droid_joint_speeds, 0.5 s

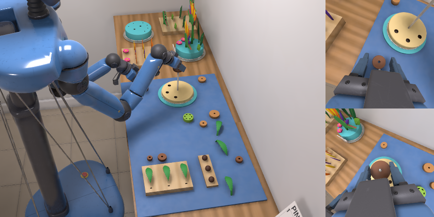R joints -22 29 106 2 -93 -2, 640 21 1015, 61 29 -74, 43 -90 0, 55. L joints -15 -9 131 -7 -81 9, 488 135 890, 67 -5 -74, -7 -100 0, 62. Torso joints 620. Base. Camera -82 -1389 2193, 30 67 -68, 91 -41 0

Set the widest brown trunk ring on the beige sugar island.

[0.00, -0.19, -0.15, 0.00, 0.34, -0.02, 0.45, 0.00, 0.00, 0.00, 0.00, 0.00, 0.00, 0.34, 0.000, 0.000, 0.000, 0.000]
